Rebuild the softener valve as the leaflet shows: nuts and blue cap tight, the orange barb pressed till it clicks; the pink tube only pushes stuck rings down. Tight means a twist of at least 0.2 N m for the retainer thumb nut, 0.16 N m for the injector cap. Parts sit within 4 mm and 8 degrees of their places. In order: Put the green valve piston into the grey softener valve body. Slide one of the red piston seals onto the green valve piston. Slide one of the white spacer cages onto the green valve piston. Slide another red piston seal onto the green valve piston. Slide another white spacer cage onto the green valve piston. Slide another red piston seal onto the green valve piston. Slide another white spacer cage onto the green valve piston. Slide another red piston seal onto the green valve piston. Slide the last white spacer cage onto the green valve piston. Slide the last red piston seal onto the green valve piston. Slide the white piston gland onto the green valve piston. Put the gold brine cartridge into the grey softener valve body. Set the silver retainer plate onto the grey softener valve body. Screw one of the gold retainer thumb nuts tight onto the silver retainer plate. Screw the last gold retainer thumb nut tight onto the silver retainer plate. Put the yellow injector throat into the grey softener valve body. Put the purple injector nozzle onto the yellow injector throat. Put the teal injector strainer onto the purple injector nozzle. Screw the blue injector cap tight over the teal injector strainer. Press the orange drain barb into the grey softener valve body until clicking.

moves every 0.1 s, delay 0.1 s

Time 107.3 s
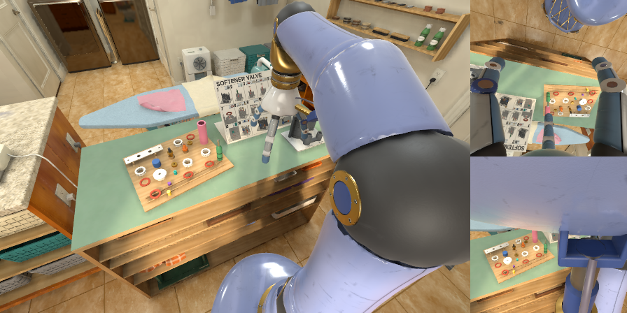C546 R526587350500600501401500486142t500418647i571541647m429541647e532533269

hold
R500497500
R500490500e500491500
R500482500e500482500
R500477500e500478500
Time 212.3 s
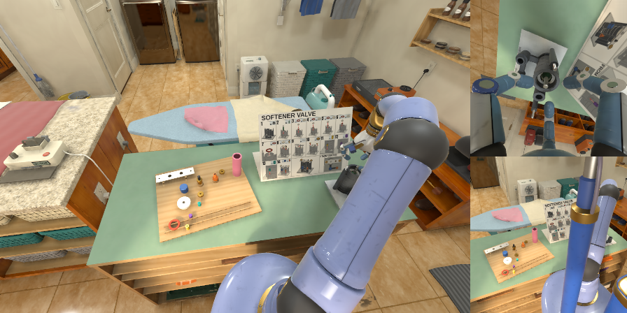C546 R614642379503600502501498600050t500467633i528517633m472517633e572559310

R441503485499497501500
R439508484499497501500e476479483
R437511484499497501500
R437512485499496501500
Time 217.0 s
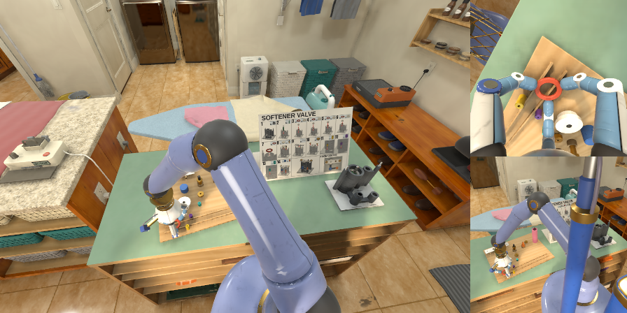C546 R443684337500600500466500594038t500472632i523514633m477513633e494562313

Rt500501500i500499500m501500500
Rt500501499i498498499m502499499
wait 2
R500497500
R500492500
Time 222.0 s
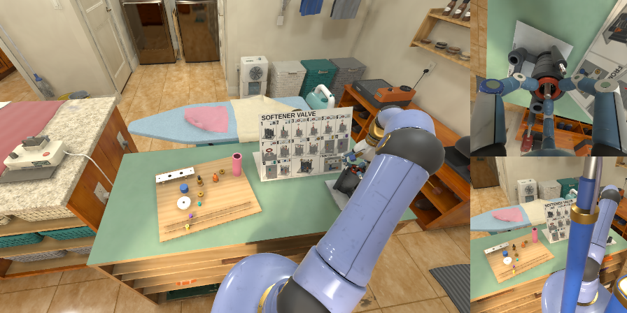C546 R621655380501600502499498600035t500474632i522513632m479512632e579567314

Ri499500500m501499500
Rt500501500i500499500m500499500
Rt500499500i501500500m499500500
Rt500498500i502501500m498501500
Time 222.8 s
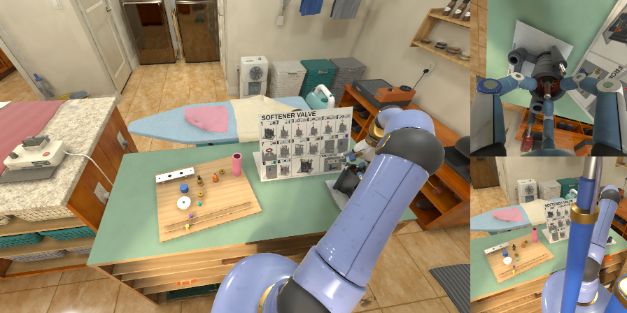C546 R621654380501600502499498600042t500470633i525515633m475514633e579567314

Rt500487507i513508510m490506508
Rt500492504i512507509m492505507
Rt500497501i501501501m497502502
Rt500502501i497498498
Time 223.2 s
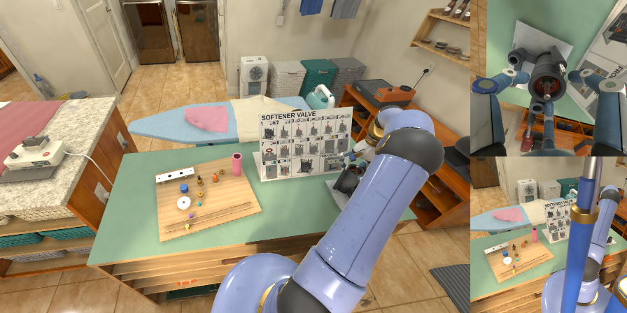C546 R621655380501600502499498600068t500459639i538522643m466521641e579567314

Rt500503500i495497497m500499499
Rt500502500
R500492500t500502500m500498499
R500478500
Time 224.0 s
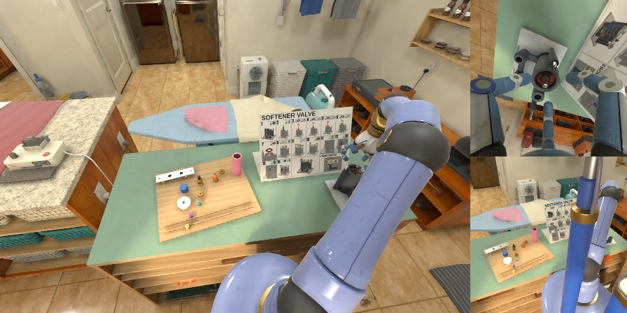C546 R614642379501600502499498600061t500462640i534520640m467519640e574560310

R443497493
R437505492
R436509492499499501500
R436511492
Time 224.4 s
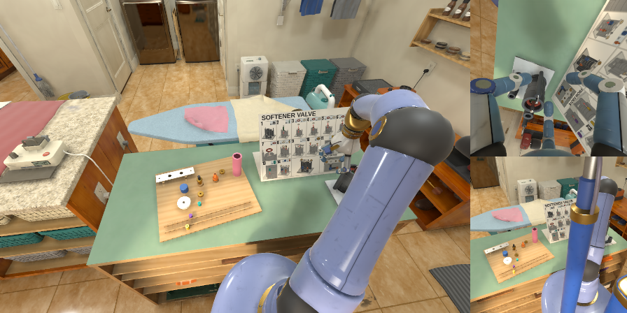C546 R592643377501600502499498600061t500462640i534520640m467519640e565551306

R436512492
R436512492
R436512492
R437512492
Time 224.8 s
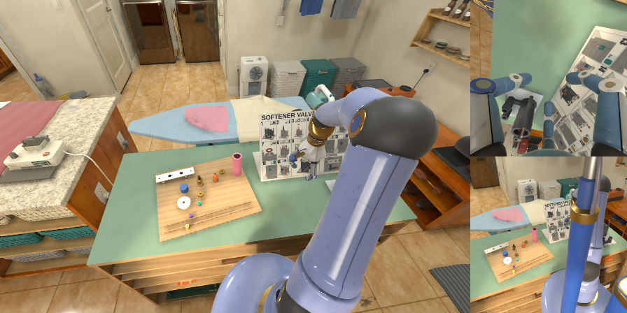C546 R560649373501600502499498600061t500462640i534520640m467519640e551545303

R437512492
R436513492
R437512492499499500500
R437512493e482502509
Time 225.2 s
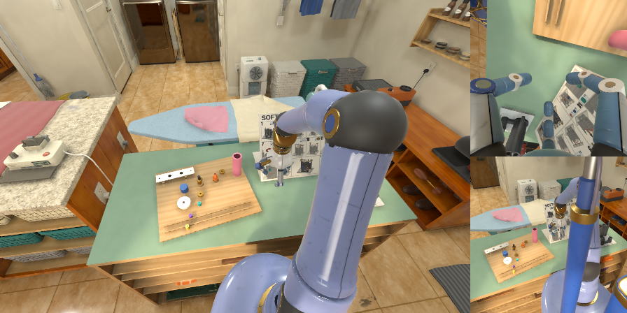C546 R536654370501600501498499600061t500462640i534520640m467519640e544544303

R436513493
R437513492
R436512492
R436512492
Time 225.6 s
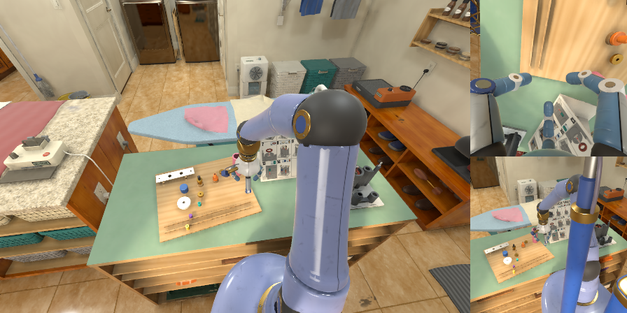C546 R508660367501600501498499600061t500462640i534520640m467519640e534546308

R436512493
R436513493
R436513493500499501500
R436513492
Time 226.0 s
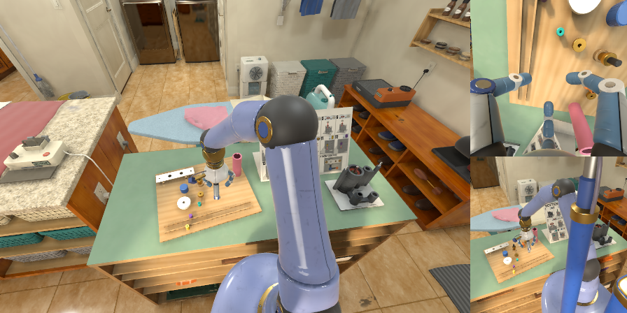C546 R480666364501600500498500600061t500462640i534520640m467519640e521551313

R439513493
R442514493
R453517494
R469519497e481520509
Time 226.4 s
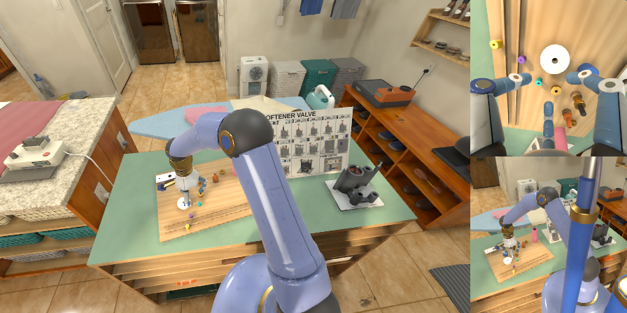C546 R453673360501600500497500600061t500462640i534520640m467519640e502562318

R484516499
R495508500
hold
hold
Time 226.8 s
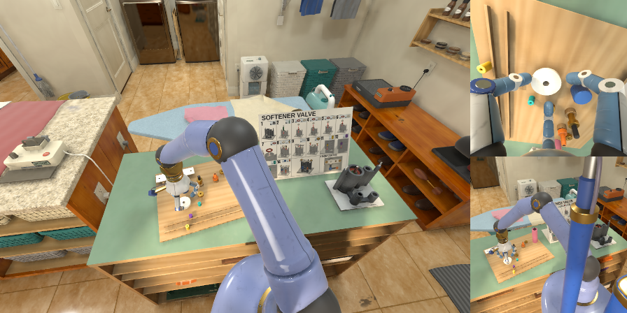C546 R448677360500600500497500600061t500462640i534520640m467519640e500566320

hold
hold
hold
R501499500
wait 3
R501507498
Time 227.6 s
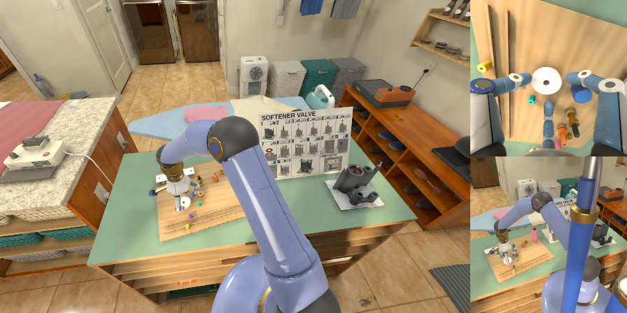C546 R448677360500600500497500600061t500462640i534520640m467519640e500565320

R501513496
R500512497
R500508499
R501505500
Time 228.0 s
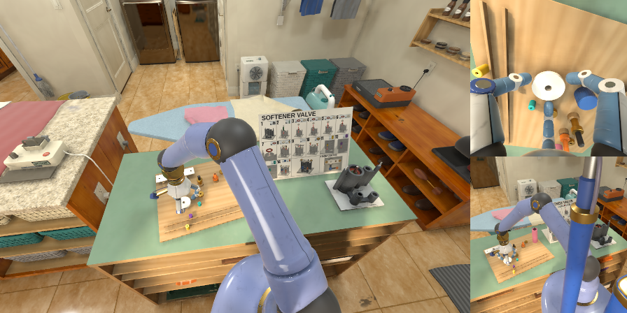C546 R449681359500600500497500600061t500462640i534520640m467519640e499567321

R500502500
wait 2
Rt500501498i497498497m502499497
Rt500504494i496497494m504498494
Ri496497494m504498494
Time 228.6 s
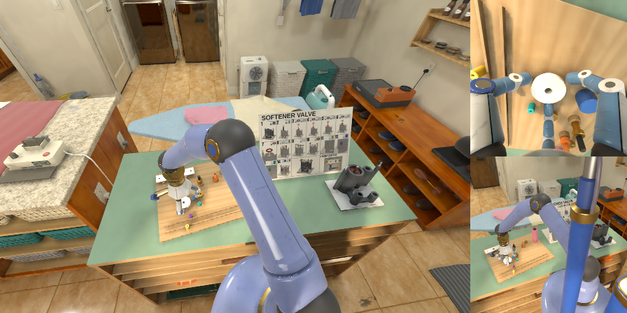C546 R449682359500600500497500600060t500462640i533519640m467519640e498567321

Rt500503496i496498495m504498495
Ri496498497m504498497
Rt500501501i499500500m504498499
Rt500499504i498499500m502499500
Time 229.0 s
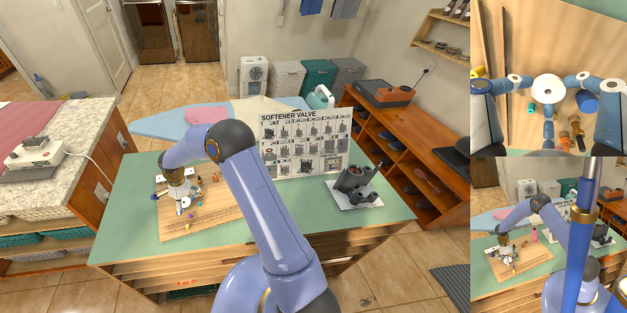C546 R449682359500600500497500600050t500466634i528516634m472516633e498567321

Rt500502503i495497499m504498499
Rt500505500i492495496m506496497
Rt500506499i492495496m507496497
R500499500t500506497i491495495m509495496
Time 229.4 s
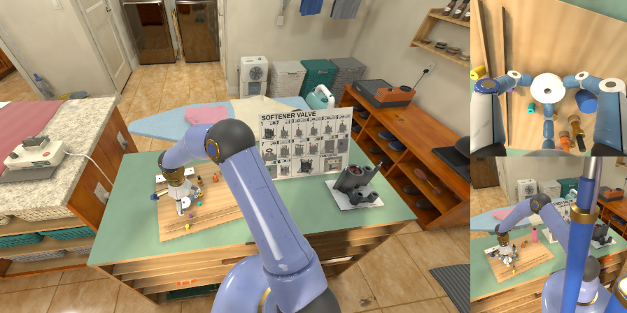C546 R449682359500600500497500600049t500466638i528516634m473515633e498567321

R501494500t500507495
R502487500
R511479501
R524474503499500500500
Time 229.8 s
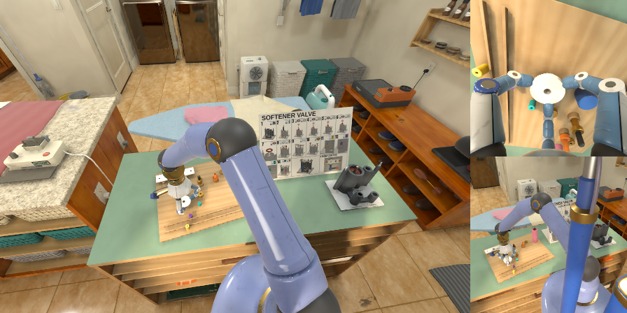C546 R449678359500600500497500600047t500466636i527515633m474515633e501564319

R541474505
R554477507
R562481508
R565484508
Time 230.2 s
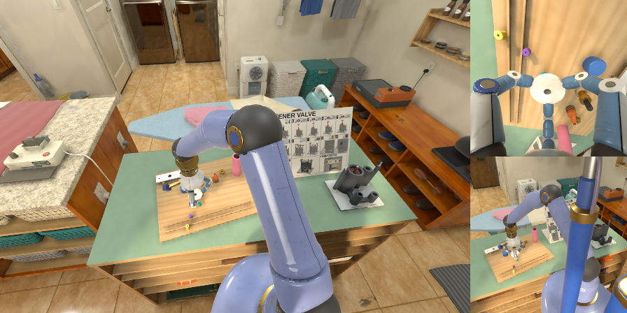C546 R468668361500600500497500600047t500466636i527515633m474515633e515554315

R565486508
R565486508
R564486508
R563487508
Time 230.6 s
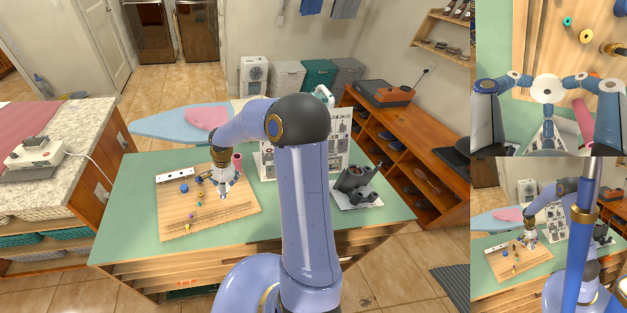C546 R493663364500600500497500600047t500466636i527515633m474515633e526548311

R564487508
R564486508500500499500e528494489
R564486508
R564487508
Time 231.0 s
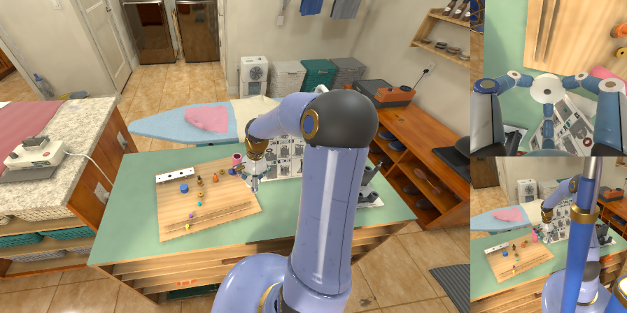C546 R524656368500600500497500600047t500466636i527515633m474515633e541544305

R563487508500500500500
R563487509
R564487508
R564487508500500499500
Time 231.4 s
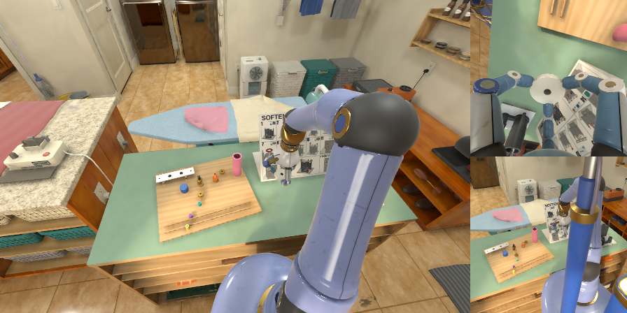C546 R548651371499600501497499600047t500466636i527515633m474515633e548544303

R563486508
R563486508
R564487508
R564487509
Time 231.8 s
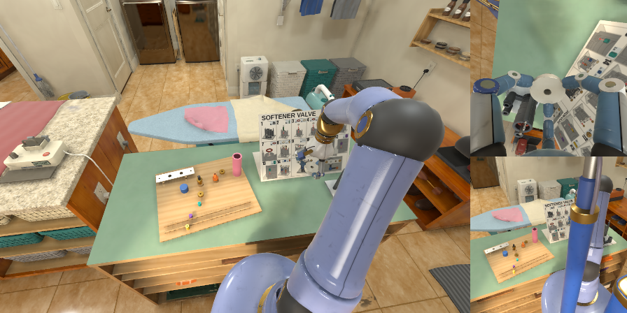C546 R576645375500600500496500600047t500466636i527515633m474515633e558547304

R564488509
R563489508501499499500t500506498i492496497m509496495
R560494508
R553501507
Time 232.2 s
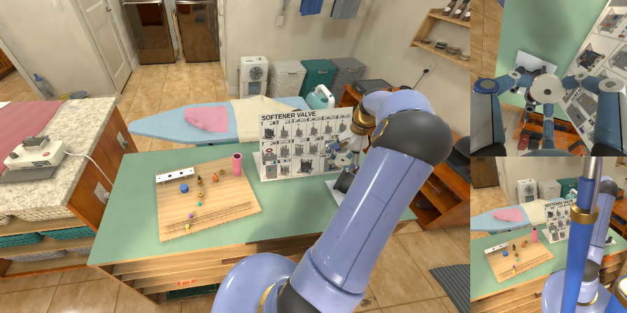C546 R604639378500600500496500600047t500466636i527515633m474515633e569555308

R537511505
R521518503
R508513502
hold
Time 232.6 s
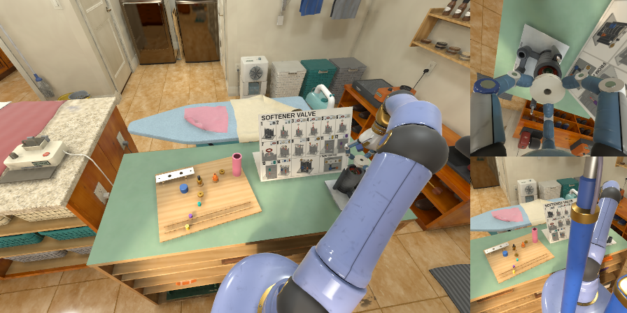C546 R621644380500600501495499600047t500466636i527515633m474515632e578565313

hold
hold
hold
hold
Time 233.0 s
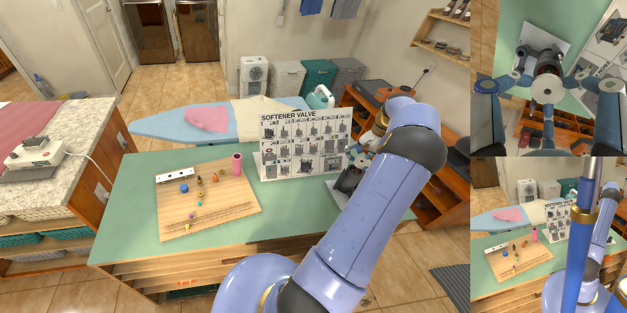C546 R622644380501600501495499600047t500466636i527515633m474515632e578565313

R499508500498500500500
R499517500497500500500e505510505
R499519501
R499515500
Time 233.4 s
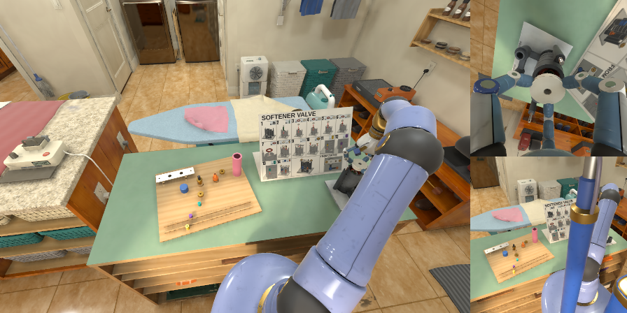C546 R621649380500600498496502600047t500466636i527515633m474515632e579567314

R499511499
R500508500
R501505500
hold
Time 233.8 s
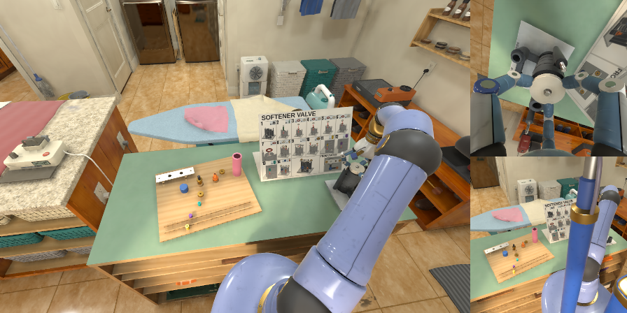C546 R621654380501600498496502600047t500466636i527515633m474515632e580569315

hold
Ri491497496m508496497
hold
hold
R499500500
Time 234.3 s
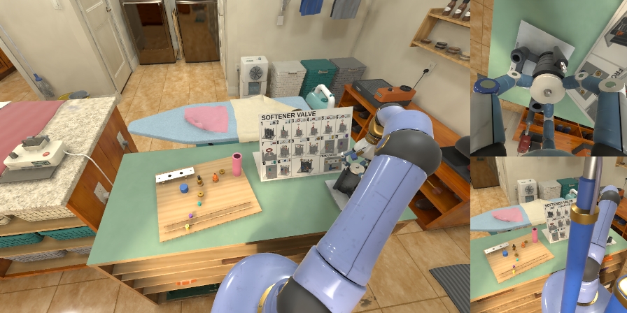C546 R621654380501600498496502600047t500466636i527515633m474515632e580569315

hold
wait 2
Rt500503499i495498498m504498498
Rt500501500i499500500m501500500
Rt500499501i501500500m499500500
